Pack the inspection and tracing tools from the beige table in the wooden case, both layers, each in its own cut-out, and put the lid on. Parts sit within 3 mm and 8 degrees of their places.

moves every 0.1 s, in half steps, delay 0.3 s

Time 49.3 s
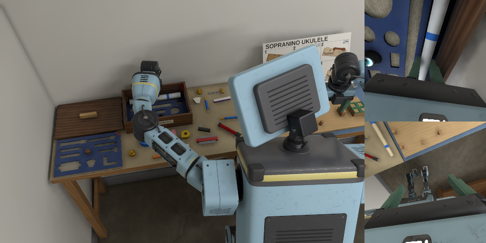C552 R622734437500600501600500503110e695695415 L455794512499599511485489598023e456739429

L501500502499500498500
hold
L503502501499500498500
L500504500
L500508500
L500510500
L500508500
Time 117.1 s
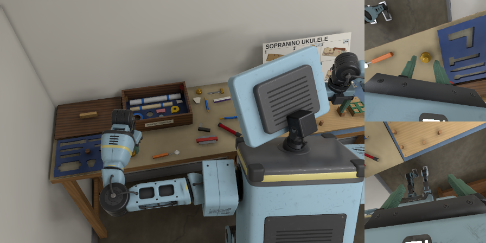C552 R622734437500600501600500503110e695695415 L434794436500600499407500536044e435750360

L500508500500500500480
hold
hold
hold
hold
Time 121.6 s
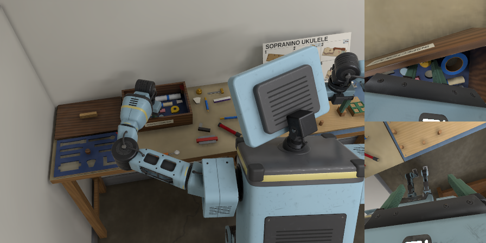C552 R622734437500600501600500503110e695695415 L452796479500600500407500536033e440747403

L503476501500502500500
L512458508500512500500e505484511
L524446516501524502511e509478522
L541446531501540502500e518478538
L554452542501554502500
L561462546501562502500
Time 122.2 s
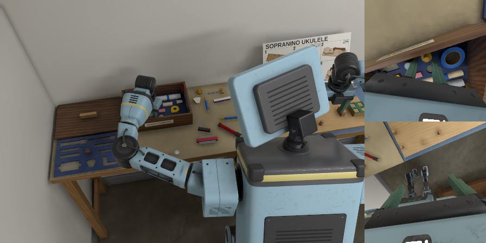C552 R622734437500600501600500503110e695695415 L454788481499600500411499545033e441744405

L563470547502564504500
L564478549502566504500
L565482551501566502500
L566486548501564502500
L566490548502566504500e547482550
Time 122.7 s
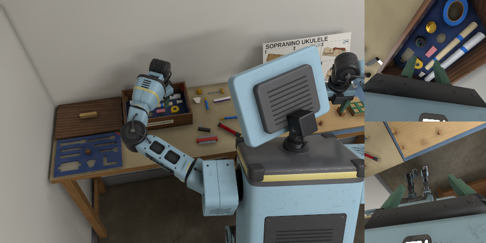C552 R622734437500600501600500503110e695695415 L471778494497600502450497587044e450739421

L564492549502566504500
L565494551502566504500
L567498550500566504500
L567504550500566506500
L565510551500566506500
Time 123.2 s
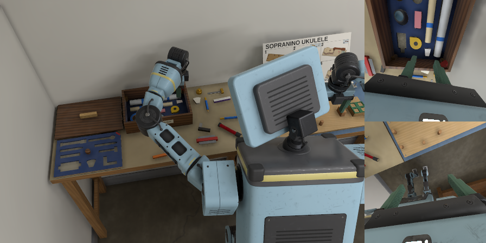C552 R622734437500600501600500503110e695695415 L489775507496600504511496599044e463736435

L560520551500564504500
L558536550500560504500
L548550543500552504500
L532554530502534504500
L514550518501518502500
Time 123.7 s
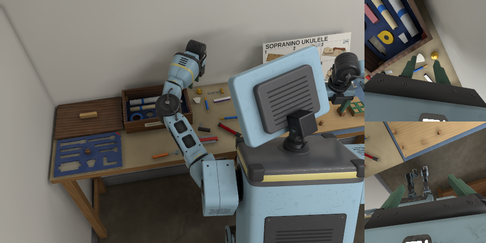C552 R622734437500600501600500503110e695695415 L506780521494600506566500575044e481737447

L501534508
L499522503
L500510500
hold
hold
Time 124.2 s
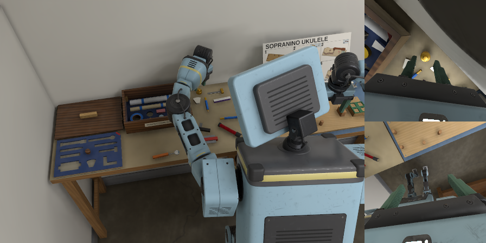C552 R622734437500600501600500503110e695695415 L510791526494600507578501563044e487742450

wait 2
L501514502
L501526502
L501528502
L498520501
L498514501
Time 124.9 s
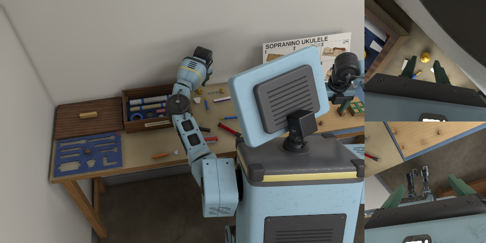C552 R622734437500600501600500503110e695695415 L510794526494600507578501563044e487744450

L498508501500500500481
hold
hold
hold
hold
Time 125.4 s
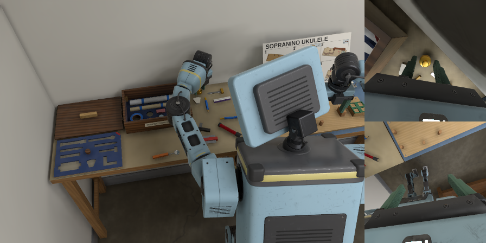C552 R622734437500600501600500503110e695695415 L510798526494600507578501563030e487745450

L502490499500500500496
L501476497
L500450494
L493428488
L475414476
L452416464
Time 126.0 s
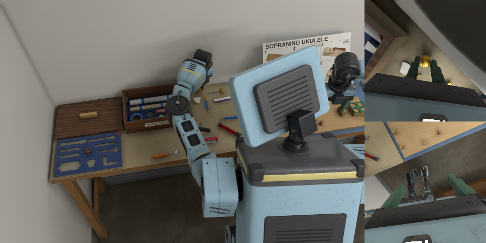C552 R622734437500600501600500503110e695695415 L510793526494600507578501563029e486743450

L426440453
L407468443
L397498439
L395520440e415508431
L393534441e421514429
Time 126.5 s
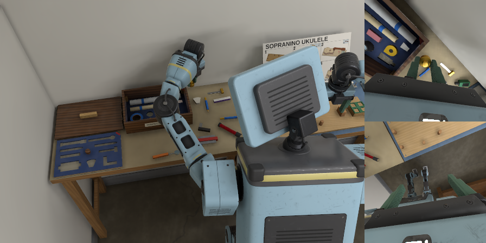C552 R622734437499600501600501503110e695695415 L495775515494600507578501563029e471735441

L394536444
L397540445
L400546448
L417540457
L439534467
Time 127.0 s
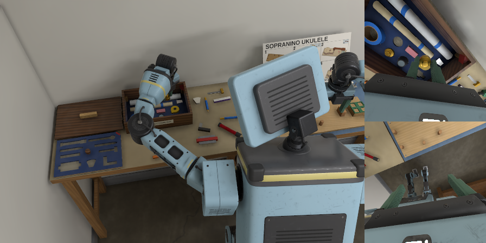C552 R622734437499600501600500503110e695695415 L465783499494600507578501563029e450740421

L461526479
L478520490
L490514498
L498510501
hold
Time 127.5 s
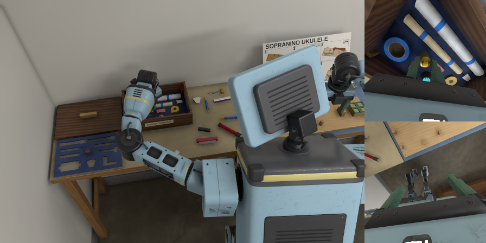C552 R622734437500600501600500503110e695695415 L450792491494600506578501563029e443744411

hold
L500500500
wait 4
L499500503
L499504503
L500508500
L500510500
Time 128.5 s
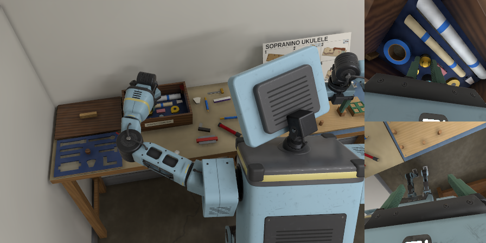C552 R622734437500600501600500503110e695695415 L450794491494600506578501563029e443745411

L500508500
L500506500
hold
L500502500
hold
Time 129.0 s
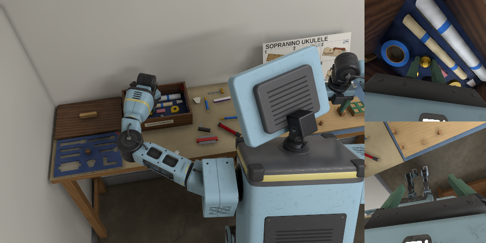C552 R622734437500600501600500503110e695695415 L450796491494600506578501563029e443746411

L500500500500500500510
L500500500500500500504
hold
hold
hold
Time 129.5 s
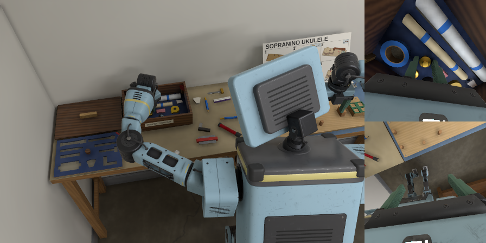C552 R622734437500600501600500503110e695695415 L450796491494600506578501563038e443746411

hold
L502488499
L501472497
L501446497497500499500
L502422499496500495500
Re498500501 L502400499493500494500e515460520
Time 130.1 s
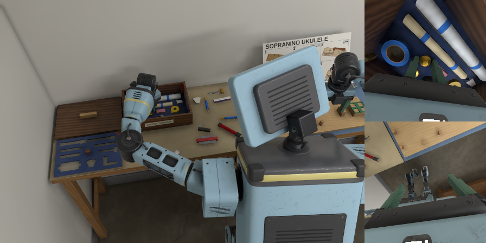C552 R622734437500600501600500503110e695695415 L450793491494600506578501563033e443745411

L499392498491500495500
L502406499494500496500
L502434499497502497500
L500466500497500499500
hold
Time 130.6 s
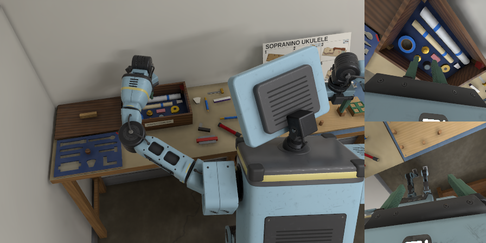C552 R622734437500600501600500503110e695695415 L450768491498600501578501563033e447736416

hold
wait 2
B501500501
B508496506
B522489515
B535483524
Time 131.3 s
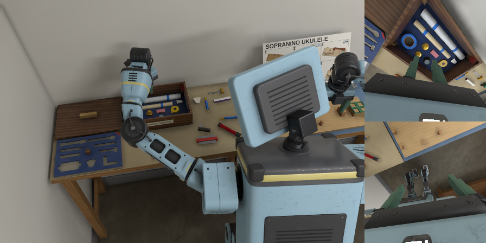C552 R622734437500600501600500503110e695695416 L450764490499600500578501563033e448734418

B544480530
B546479531
B541481528
B530486521
B516493511
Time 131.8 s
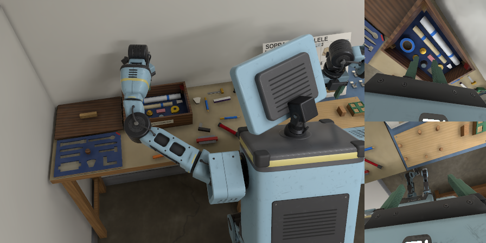C552 R622734460499600500599500512110e697695445 L447764498499600500572501570033e451734425

hold
hold
B495503497
B490505493
hold
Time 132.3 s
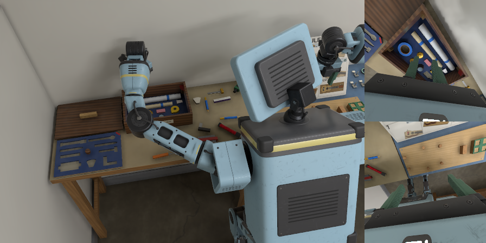C552 R621734469499600501599500516110e697695458 L444764500499600500569501573033e452734428

hold
hold
hold
hold
hold
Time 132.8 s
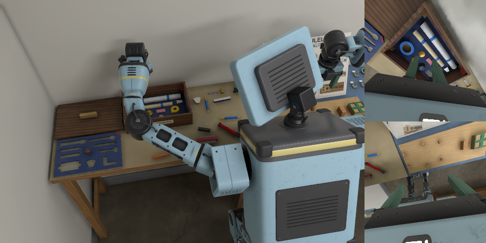C552 R622734467499600501599500515110e697695454 L445764499499600500570501572033e452734427

hold
hold
hold
hold
hold
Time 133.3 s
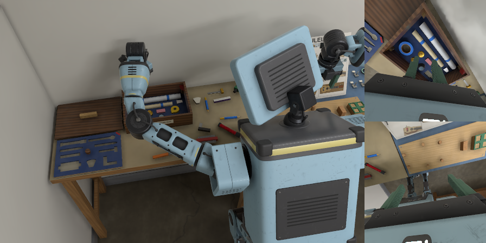C552 R622734467499600501599500515110e697695454 L445764500499600500570501572033e452734427

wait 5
B498501498
B495502497
B495503497
B497502498
L505502502500502500500 B502499501
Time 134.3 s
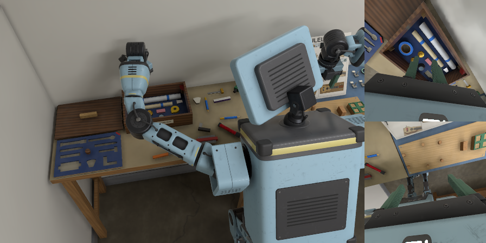C552 R622734467499600500599500514110e697695453 L445764500499600500570501572033e452734427

L514504507500504500500
L533506512500512500509
L553510513502520499500
L574516517504528498500
L595522525503534497500
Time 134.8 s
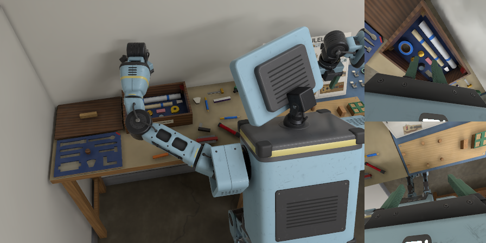C552 R622734466499600500599500514110e697695452 L448764500499600500572501570033e452734427

L610526530501540497500
L614526530504542498500
L614524528504542498500e525504539
L609526528504540498500e528502540
L613526531506540498500e534504544
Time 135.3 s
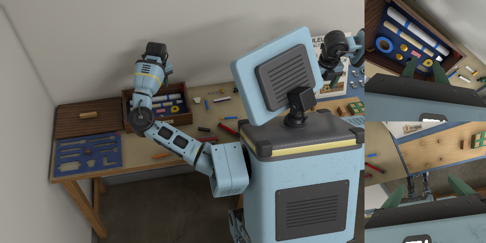C552 R622734466500600501599500514110e697695452 L472770507501600502590498544042e456737434

L613526531506540498500e538508549
L612526529504542498500e544506553
L613524531506542500500
L613526531506540500500
L612526529506540500500
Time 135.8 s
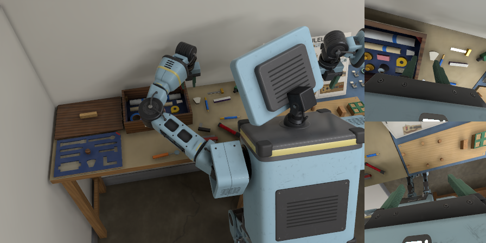C552 R622734466500600501599500514110e697695452 L503777515504600506600496506042e466738447

L612526529506540500500
L610526530506540500500
L608526531507540501500
L605524528505538502500
L590522523505532502500
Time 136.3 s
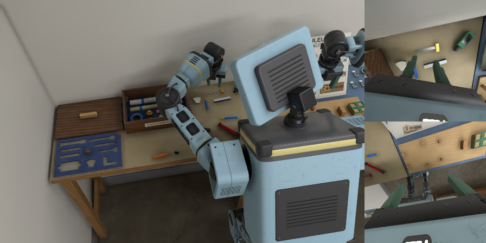C552 R622734466500600501599500514110e697695452 L535784523507599509594497467042e484741462

L568518517504524500500
L541514511504516498500
L523510508502508499500
L510508504
hold
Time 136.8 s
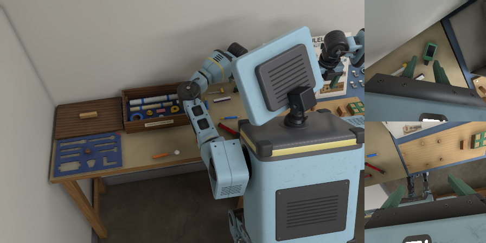C552 R622734466500600501599500514110e697695452 L559790530508599511580500440042e500744469

hold
hold
hold
hold
L499512503
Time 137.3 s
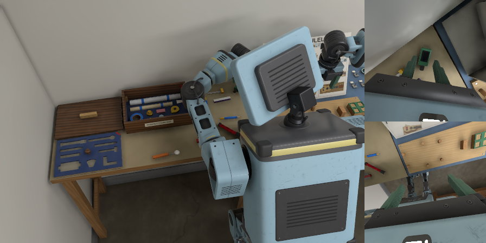C552 R622734466499600501599500514110e697695452 L561792531509599511579500438042e502744470

L498524505
L500526504
L502520504
L501512502
L500508500501500502481
hold
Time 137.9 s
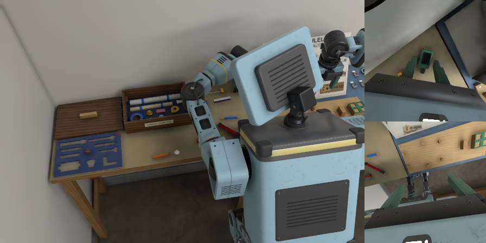C552 R622734466499600501599500514110e697695452 L560796531509599511579500438042e502747470

hold
hold
hold
L497490497499498498495
L491480493499492498500e488484496
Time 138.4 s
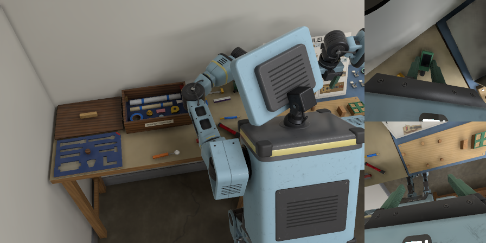C552 R622734466499600501599500514110e697695452 L561798531508599511579501438027e502747470

L473472483497478499500
L458470472496462500500
L442468464494448500500
L430466456491438499500
L424468454491434499500
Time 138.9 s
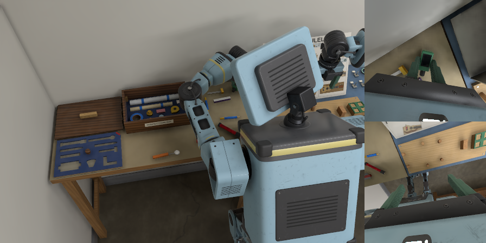C552 R622734466499600501599500514110e697695452 L555792528507599511588499452027e496743468

L424472454492432501500
L426474453493432503500
L426474453493430503500
L425476455494430502500
Re502500499 L424476454495430504500e448482454
